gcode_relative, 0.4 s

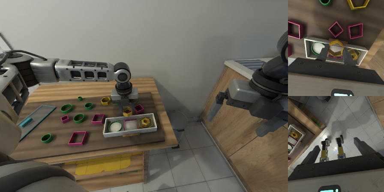R 377 -129 1039, 0 0 -100, 0 -100 0, 110. L 408 251 891, 0 0 -100, 50 -87 0, 44. Base. Camera 117 34 1292, 69 30 -66, 40 -92 0

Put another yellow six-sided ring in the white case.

T2 G91 G1 X4.3 Y-77.4 Z-0.5 A-0.2 B0.1 C1.0 S38.6
